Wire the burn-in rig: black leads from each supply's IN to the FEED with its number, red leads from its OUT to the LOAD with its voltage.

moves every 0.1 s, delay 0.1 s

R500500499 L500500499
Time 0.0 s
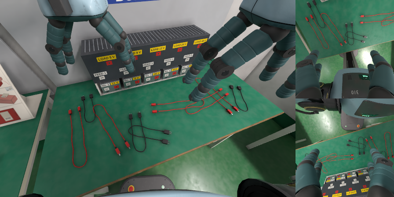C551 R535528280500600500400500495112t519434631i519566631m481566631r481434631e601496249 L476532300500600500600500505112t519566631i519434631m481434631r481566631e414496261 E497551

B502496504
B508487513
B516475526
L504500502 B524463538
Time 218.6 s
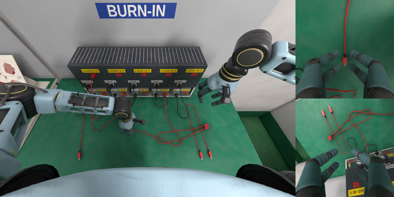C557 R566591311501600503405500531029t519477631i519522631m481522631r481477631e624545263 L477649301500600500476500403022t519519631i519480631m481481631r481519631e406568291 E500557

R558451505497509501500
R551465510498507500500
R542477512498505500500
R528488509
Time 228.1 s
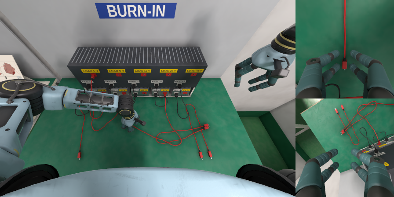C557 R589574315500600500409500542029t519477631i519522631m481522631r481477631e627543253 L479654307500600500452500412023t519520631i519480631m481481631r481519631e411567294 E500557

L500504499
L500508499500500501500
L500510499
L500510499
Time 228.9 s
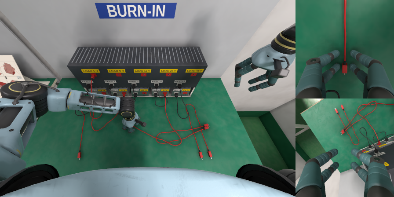C557 R589574316500600500409500542029t519477631i519522631m481522631r481477631e627543253 L479658307499600500452500412023t519520631i519480631m481481631r481519631e412569294 E500557

hold
Lt500495500i500504500m500504500r500495500
hold
hold
Lt500495500i500505500m500504500r500495500
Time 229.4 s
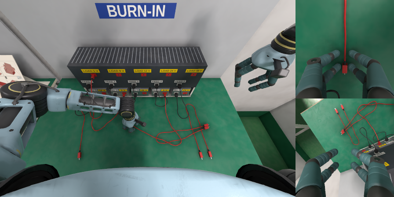C557 R589575316500600500409500542029t519477631i519522631m481522631r481477631e627543253 L479658307500600500452500412018t519516631i519481631m481484631r481516631e412569294 E500557

Lt500495500i500505500m500504500r500495500
Lt500495500i500505500m500504500r500495500
Lt500495500i500506500m500499500r500501500
Lt500495500i500507499r500501499
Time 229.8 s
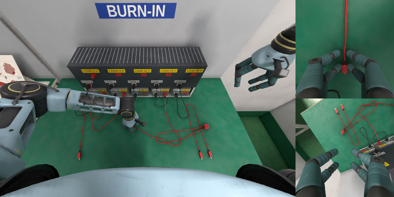C557 R589575316500600500409500542029t519477631i519522631m481522631r481477631e627543253 L479658307500600500452500412012t519510631i519482632m481486631r481513632e412569294 E500557

Lt500495500i500507499
Lt500495500i500508499
Lt500495500
Lt500495500i500507499
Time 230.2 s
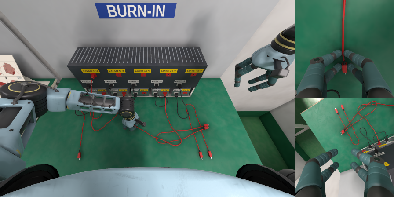C557 R589575316500600500409500542029t519477631i519522631m481522631r481477631e627543253 L479658307500600500453500412002t519504631i519486632m481485631r481514631e412569294 E500557

L498500498i500508499r500501500
L498497498
L499494498i500509498
L499489499i500506498m500501500r500499500
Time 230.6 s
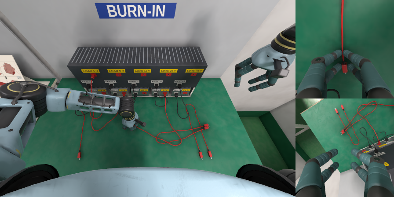C557 R589574316500600500409500542029t519477631i519522631m481522631r481477631e627543253 L479657307500600500452500412001t518503632i519486633m481485631r481514631e412569294 E500557

L500488499t500480488i500531482m500527487r500474487
Lt500466472i500549457m500545464r500455464
Lt500462466i500552446m500545456r500455457
Lm500542458r500459459
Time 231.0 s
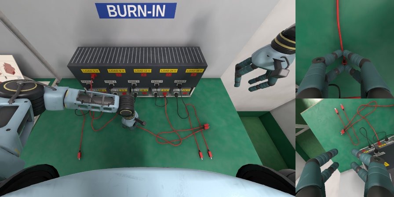C557 R589574316500600500409500542029t519477631i519522631m481522631r481477631e627543253 L479654307499600500452500412000t519502631i519488632m481493628r481506628e411568294 E500557

Lt500463466i500551445r500459458
Lm500542456r500459457
Lt500462465i500552443m500543455r500458456
L499499499t500462464i500552442m500543454r500458455
hold
Lt500472477i500545461m500536470r500465471
Lt500496494i500520488m500512493r500489494
Lt500515499i500495498m500490502r500511502
Lt500518500i500491499m500487503r500515503
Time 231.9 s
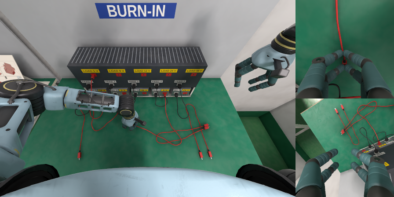C557 R589574316500600500409500542029t519477631i519522631m481522631r481477631e627543253 L479654307499600500452500412000t519504630i519489631m481493628r481506628e411567294 E500557

Lt499518501i500489500m500486503
Lt500508501i500493501m500492502r500508502
Lt500501501
hold
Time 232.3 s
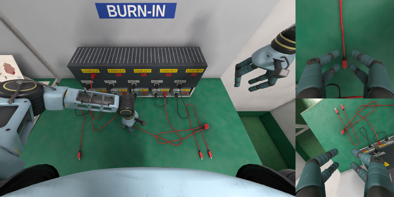C557 R589574316500600500409500542029t519477631i519522631m481522631r481477631e627543253 L479654307499600500452500412025t519521631i519480631m481480631r481520631e411567294 E500557

Lt500498500
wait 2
L501500499500497499500
L502500499500495499500
L502500499500495499500
hold
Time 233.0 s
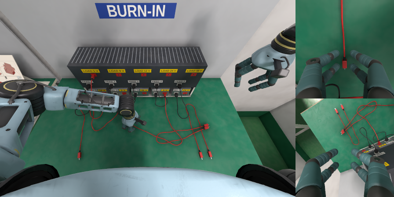C557 R589574316500600500409500542029t519477631i519522631m481522631r481477631e627543253 L480654307500600500455500411023t519520631i519480631m481480631r481520631e411568294 E500557

hold
hold
L499503499
L499507499
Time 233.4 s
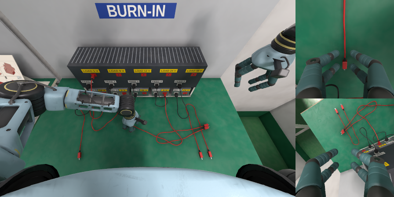C557 R589574316500600500409500542029t519477631i519522631m481522631r481477631e627543253 L480654307500600500457500410023t519520631i519480631m481480631r481520631e411568294 E500557

L499510499
L500510499
L499508499
L499505499
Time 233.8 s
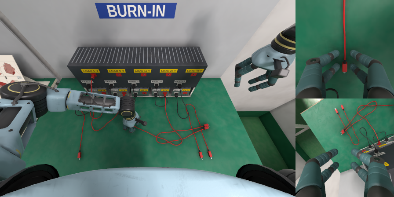C557 R589574316500600500409500542029t519477631i519522631m481522631r481477631e627543253 L480657307500600500457500410023t519520631i519480631m481480631r481520631e412569294 E500557

hold
hold
Lt500495500i500505500m500505500r500495500
hold
Lt500495500i500505500r500495500
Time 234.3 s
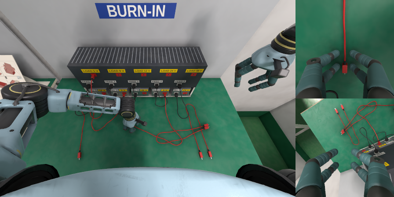C557 R589574316500600500409500542029t519477631i519522631m481522631r481477631e627543253 L480658307500600500457500410019t519517631i519482631m481481631r481518631e412570294 E500557

Lt500495500i500505500m500506499r500495500
Lt500495500i500505500m500507499r500495500
Lt500495500i500505500r500495500
Lt500495500i500505500m500506500r500495500
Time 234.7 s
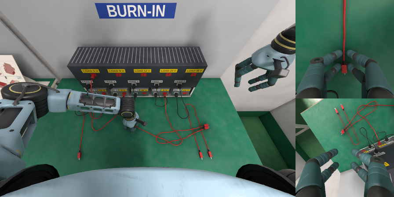C557 R589575316500600500409500542029t519477631i519522631m481522631r481477631e627543253 L480658307500600500457500410007t519511631i519488631m481485631r481513631e412570294 E500557

Lt500495500i500505500m500501500r500500499
Lt500495500i500505500r500500499
R499499499 Lt500495500i500506500
Lt500497499i500502499m500502499
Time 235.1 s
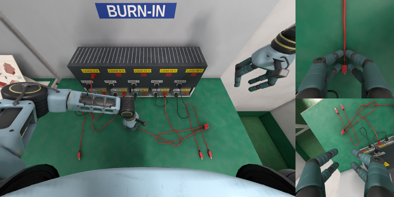C557 R589575316500600500409500542029t519477631i519522631m481522631r481477631e627543253 L480658307500600500457500410001t519507632i519490632m481485632r481513631e412570294 E500557

Lt500481489i500528483m500528485r500473486
Lt500467474i500546458m500547461r500454462
Lt500459461i500552435m500552440r500449440
Li500551436r500450441
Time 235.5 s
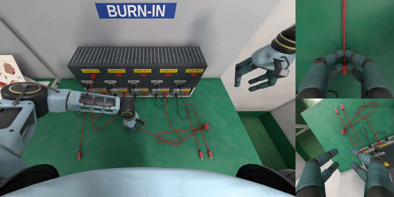C557 R589574316500600500409500542029t519477631i519522631m481522631r481477631e627543253 L480658307501600500457500410000t519506631i519491631m481488631r481510630e412570294 E500557

L499498499i500550437
L499494499t500462464i500548439
L500489499
L500487499
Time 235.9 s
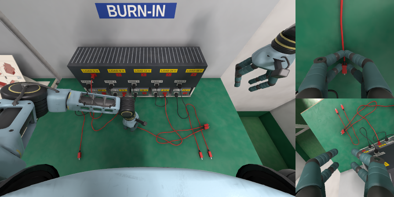C557 R589574315500600500409500542029t519477631i519522631m481522631r481477631e627543253 L480657306500600500457500410000t519504630i519494630m481489630r481510630e412570294 E500557

L499490499
L499494499
hold
hold
